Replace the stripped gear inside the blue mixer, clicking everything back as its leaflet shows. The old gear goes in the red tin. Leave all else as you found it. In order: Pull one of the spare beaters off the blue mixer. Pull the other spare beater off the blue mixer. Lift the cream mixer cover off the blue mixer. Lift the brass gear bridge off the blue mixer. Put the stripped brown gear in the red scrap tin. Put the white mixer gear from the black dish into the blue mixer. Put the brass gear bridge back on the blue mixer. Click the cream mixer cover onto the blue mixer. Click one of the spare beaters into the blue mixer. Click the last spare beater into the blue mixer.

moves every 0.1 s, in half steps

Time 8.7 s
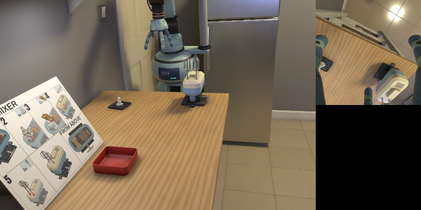C522 R501582646500600500594500467142t500418647i571541647m429541647e512476722

hold
hold
B500502500
B500505499
B499508498
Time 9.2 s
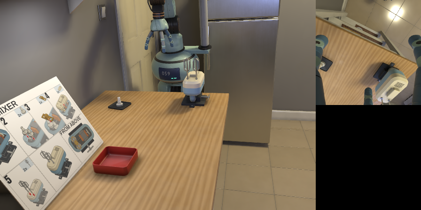C522 R502582646500600500594500467142t500418647i571541647m429541647e512476722

B499510498
B499512498
B499515497
B499517497
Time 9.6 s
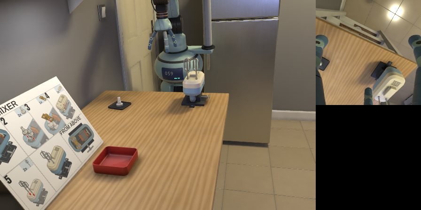C522 R507582645500600500594500466142t500418647i571541647m429541647e517476720

B498519496
B498521496
B498523496
B498525495
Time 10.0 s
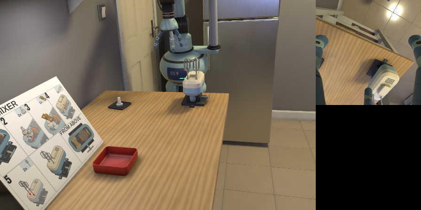C522 R515582643500600500594500465142t500418647i571541647m429541647e526476718

B498527494
B498529494
B498531495
B497532494
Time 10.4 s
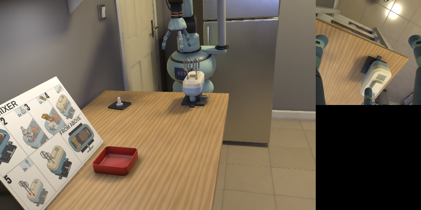C522 R525582640500600500593500463142t500418647i571541647m429541647e538476715

B497533493
B497535493
B498536494
B498537493
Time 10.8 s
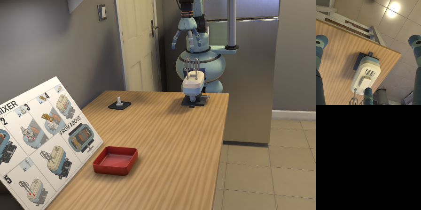C522 R539582635500600500592500461142t500418647i571541647m429541647e552476710

B497538493
B497538493
B497538492
B497539492
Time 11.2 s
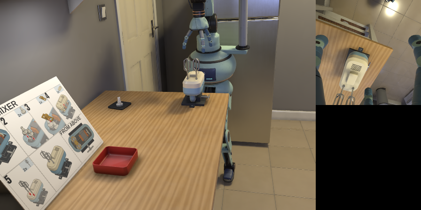C522 R553582630500600500591500459142t500418647i571541647m429541647e568476705

B497540492
B497540493
B497540492
B497539492
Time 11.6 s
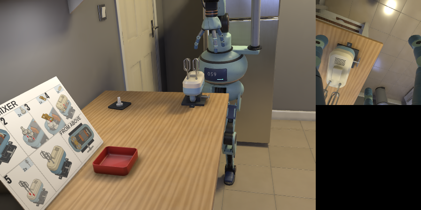C522 R566582626500600500590500457142t500418647i571541647m429541647e584476700

B497539492
B497539493
B497538493
B497538493
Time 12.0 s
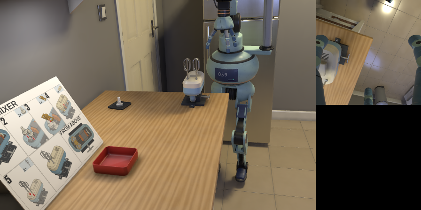C522 R582582619500600500589500455142t500418647i571541647m429541647e599476694

B497536493
B497535493
B497534493
B498533494
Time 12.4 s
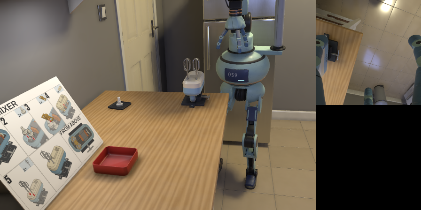C522 R594582614500600500588500453142t500418647i571541647m429541647e614476688

B498531494
B498530494
B498528495
B498526495
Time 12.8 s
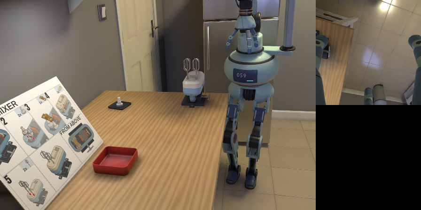C522 R604582609500600500588500452142t500418647i571541647m429541647e626476683

B498524495
B498522496
B498520497
B498518497
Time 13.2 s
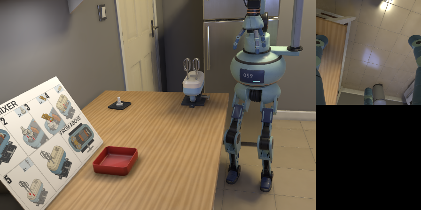C522 R611582606500600500587500451142t500418647i571541647m429541647e634476679

B499516497
B499514497
B499511497
B499508498
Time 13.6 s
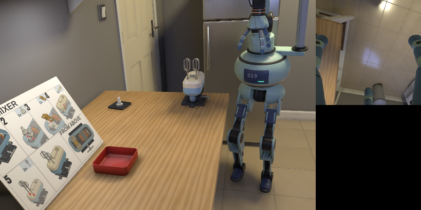C522 R616582604500600500587500450142t500418647i571541647m429541647e640476676

B500506499
B500504500
hold
B500501499
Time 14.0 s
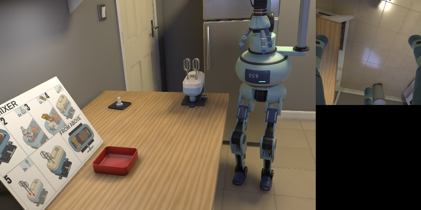C522 R617582603500600500586500450142t500418647i571541647m429541647e642476676

B501503497
B501506495
B502508494
B503509492
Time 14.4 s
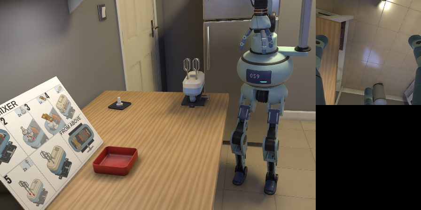C522 R618582602500600500586500448142t500418647i571541647m429541647e643476674

B504511490
B504514488
B505516487
B505518486
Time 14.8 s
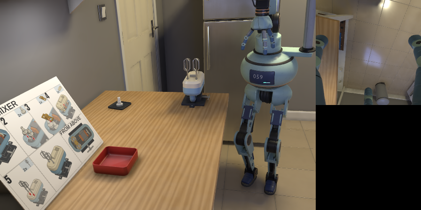C522 R619582598500600500584500445142t500418647i571541647m429541647e646476670

B506519484
B507521482
B507523480
B507524479
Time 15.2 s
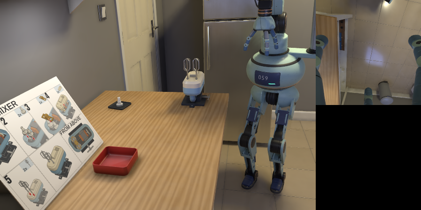C522 R620582593500600500580500441142t500418647i571541647m429541647e652476663

B508526478
B509528477
B510529475
B510531474
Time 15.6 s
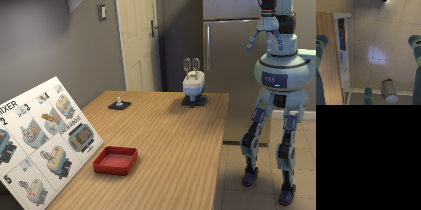C522 R621582585500600500576500435142t500418647i571541647m429541647e658476653

B510532473
B511533472
B511534470
B511535470
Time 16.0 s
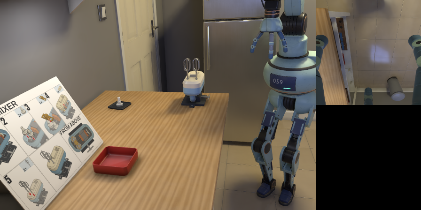C522 R622582577500600500570500428142t500418647i571541647m429541647e664476641

B512536470
B512537469
B512538467
B513539466
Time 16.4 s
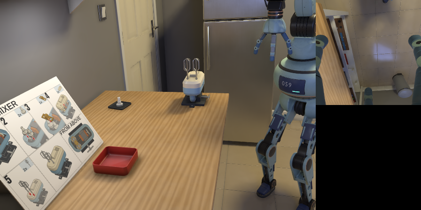C522 R622582567500600500562500422142t500418647i571541647m429541647e670476627

B513539467
B513539467
B513539467
B513540466
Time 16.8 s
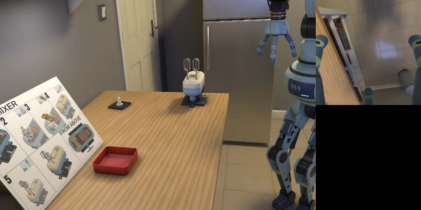C522 R621582557500600500554500416142t500418647i571541647m429541647e675476612

B513540466
B513539466
B513539466
B513539467
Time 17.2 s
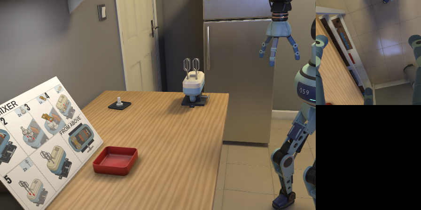C522 R619582547500600500545500411142t500418647i571541647m429541647e678476596

B513539467
B512538467
B512538468
B512537469
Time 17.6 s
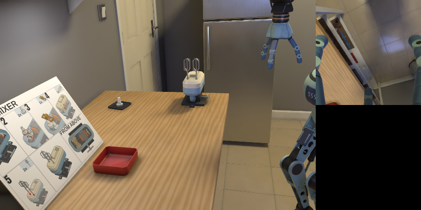C522 R616582537500600500536500407142t500418647i571541647m429541647e680476580

B512536469
B512535469
B511535471
B510533472
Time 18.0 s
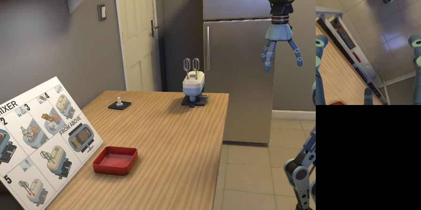C522 R612582529500600500528500404142t500418647i571541647m429541647e680476565

B510532473
B510530474
B509529475
B509528476
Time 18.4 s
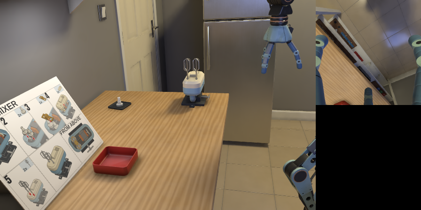C522 R608582522500600500519500402142t500418647i571541647m429541647e679476552

B508526478
B508524480
B507522481
B507521482
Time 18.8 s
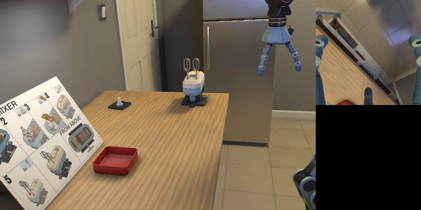C522 R605582516500600500513500401142t500418647i571541647m429541647e677476542

B506519484
B505517485
B504515487
B504513489
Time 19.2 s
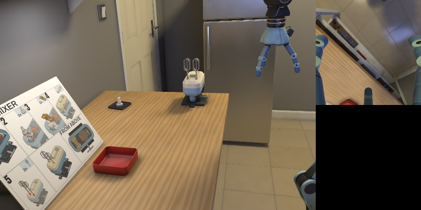C522 R603582513500600500509500400142t500418647i571541647m429541647e676476535

B504511491
B503509492
B502507494
B501505496
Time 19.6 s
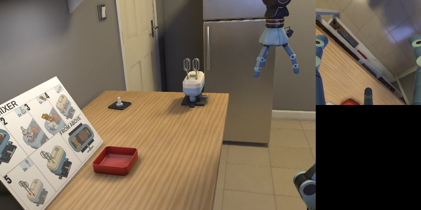C522 R601582511500600500507500400142t500418647i571541647m429541647e675476532

B501503498
hold
hold
hold
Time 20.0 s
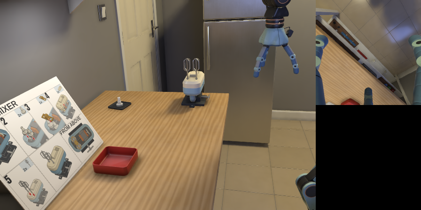C522 R601582511500600500506500400142t500418647i571541647m429541647e674476531

hold
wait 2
B501501500
B507503498
B515507496
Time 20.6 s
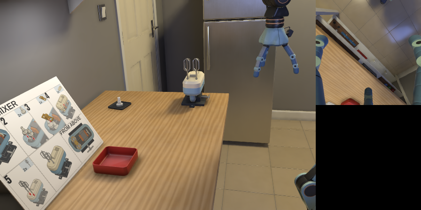C522 R600582511500600500506500400142t500418647i571541647m429541647e673476530

B525512494
B533516492
B541519490
B547522488
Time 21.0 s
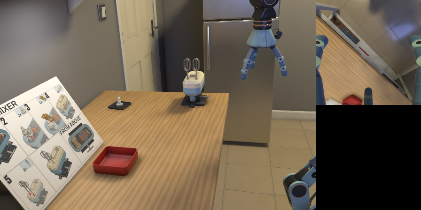C522 R589582506500600500504500400142t500418647i571541647m429541647e660476523

B553524487
B557526486
B560528485
B561528484
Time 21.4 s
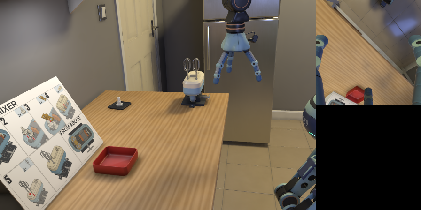C522 R561582497500600500500500400142t500418647i571541647m429541647e636476512

B561528484
B559527485
B556526486
B552524487
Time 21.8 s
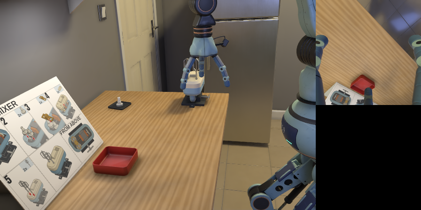C522 R534582489500600500495500400142t500418647i571541647m429541647e609476501

B547522488
B541519490
B534516492
B525512494
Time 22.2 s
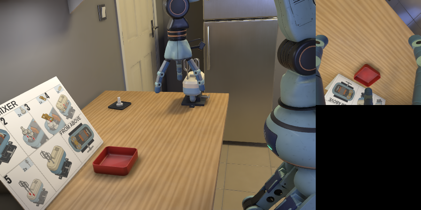C522 R514582485500600500492500400142t500418647i571541647m429541647e590476494

B516508496
B507504498
hold
hold
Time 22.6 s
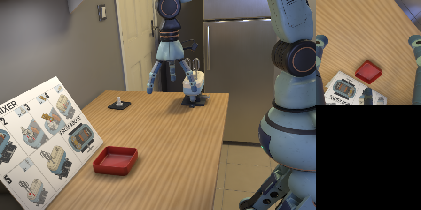C522 R510582484500600500491500400142t500418647i571541647m429541647e586476492

hold
hold
R506498517500508502500t500503500i497498500m503498500
R515496536498518502500t500512500i490494500m510494500
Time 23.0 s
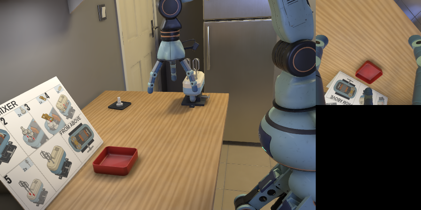C522 R511582485500600500489500401142t500419647i570540647m430540647e587476493

R523494554497526504500i490494500m510494500
R526494564497532506500t500510499i491495499m509495499
R527494566497536506500t500507499i491495499m509495499
R527494566497536504500t500505500i490495500m510495500
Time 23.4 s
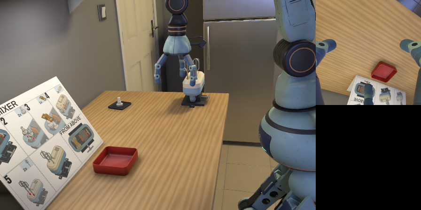C522 R515581497496600497469496405119t500432646i559534647m441534647e594474494

R528494564497534504500t500505500i489494500m511494500
R526494562497534506500t500506500i489494500m511494500
R526492562497536506500t500508500i490494500m510494500
R526494560497536504500t500509500i490494500m510494500
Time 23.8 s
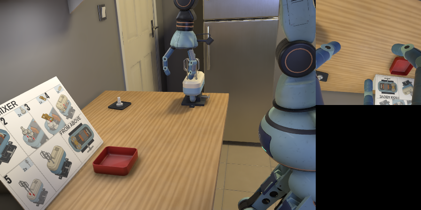C522 R521579511491600496445492417095t500439646i546527646m454527646e600473494

R524494560499534504500t500509500i490494500m510494500
R524494560499534504500t500509500i490494500m510494500
R524494560497536506500t500508500i490494500m510494500
R524494560497536506500t500512500i490494500m510494500
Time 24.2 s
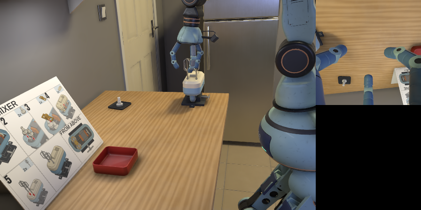C522 R526578526486599496423487438067t500452646i533519647m467519647e603472492

R524494560497534504500t500512500i494497500m506497500
R525494558497534504500t500512500i496497500m504497500
R525494558497534504500t500512500i497498500m503498500
R524494560497536506500t500503499i494496498m506496498
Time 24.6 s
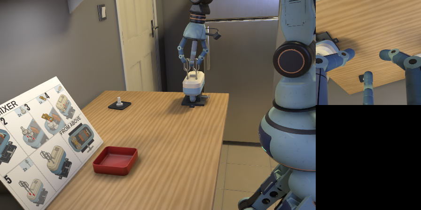C522 R532576539482598498410482460046t500467647i526515647m474515647e603473492

R524494560497536506500t500514495i479488491m521488491
R524494560499534504500t500505499i494497498m506497498
R524494562499534504500t500517495i484491492m516491492
R526494562497536504500t500496503i511506505m489507505
